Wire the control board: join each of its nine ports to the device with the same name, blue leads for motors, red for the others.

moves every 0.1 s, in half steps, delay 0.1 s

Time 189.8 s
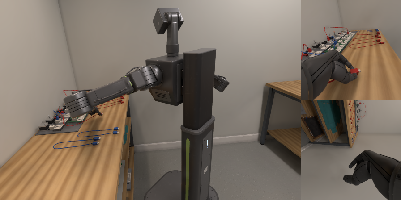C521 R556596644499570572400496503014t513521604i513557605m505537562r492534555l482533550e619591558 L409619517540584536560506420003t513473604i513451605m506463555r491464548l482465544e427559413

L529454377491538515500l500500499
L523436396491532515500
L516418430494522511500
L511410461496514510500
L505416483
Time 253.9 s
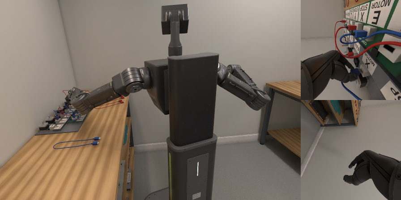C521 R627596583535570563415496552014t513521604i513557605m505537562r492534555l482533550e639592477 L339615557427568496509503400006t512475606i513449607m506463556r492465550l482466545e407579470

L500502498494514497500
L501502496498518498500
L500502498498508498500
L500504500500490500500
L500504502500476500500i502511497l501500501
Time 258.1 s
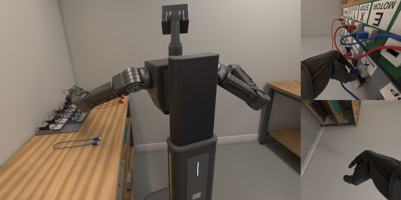C521 R627596584535570563415496552014t513521604i513557605m505537562r492534555l482533550e639592477 L339616557429570491514501401006t510475605i513450607m506463556r492465550l482466545e408579473

Lt503484496i503516495
Lt503483495i503517494m500500498r500499498l500499499
Ll500499499
Lm500500498
Lr500500499
L500502498502500500500t504475491i504525489m499500500r500501500
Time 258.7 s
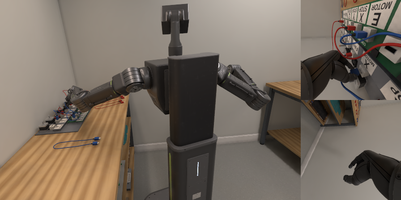C521 R627596583535570563415496552014t513521604i513557605m505537562r492534555l482533550e639592477 L339616557429570493510501401006t510475606i513450607m506462553r492464548l482465543e407578472

L500502498506496503500t506465484i507535481l500500501
L501504496507494505500t507461480i508538477m500500501
L499506496507492505500i507538476r500499500
L499506496508492503500m500500499r500499499l500500499
L499506496506492501500
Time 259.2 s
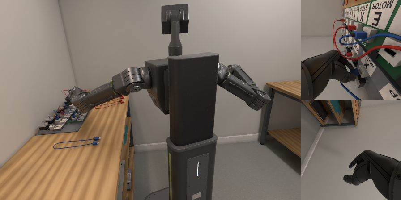C521 R627596583535570563415496552014t513521604i513557605m505537562r492534555l482533550e639592477 L339616557427568494513505401004t509473605i513450607m506462554r492464548l481465544e407579471

L499508496506492499500
L499508494506492499500
L497508493506494501500
L497506493504496501500
hold
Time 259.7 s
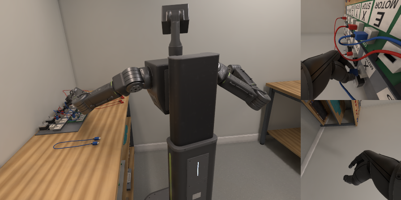C521 R627596583535570563415496552014t513521604i513557605m505537562r492534555l482533550e639592477 L339617557427569494518510402003t506472604i514450607m505462553r492464547l481465543e408581471

L497506495
hold
hold
L499506492513496506500
L500506490526494513500
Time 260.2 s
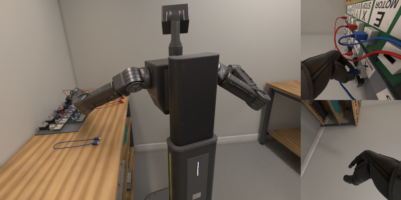C521 R627596583535570563415496552014t513521604i513557605m505537562r492534555l482533550e639592477 L339617557427568494518510402003t505472604i514450607m505462553r492464547l481465543e408581471

L500508488528492513500
L498510489523492508500
L497510491513492504500
L495512493510492502500
L495512493506492501500
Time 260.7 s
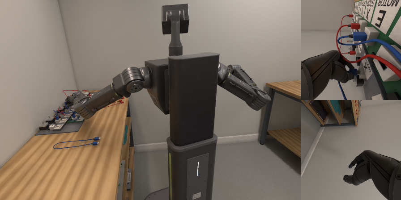C521 R627596583535570563415496552014t513521604i513557605m505537562r492534555l482533550e639592477 L340617556423564501522527406001t504470603i514449607m505462552r492464547l481465543e410586467

L495514493506492499500
L495514493506492499500
L495514493506494499500
L493514493506494499500
L493514491504494499500t515471484i507543475
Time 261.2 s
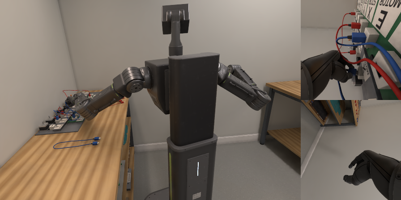C521 R627596584535570563415496552014t513521604i513557605m505537562r492534555l482533550e639592477 L340618556423564501526532409000t501465601i514447607m505463552r492464547l481465543e412589468

L493514491
L493514491
hold
hold
Lt517475487
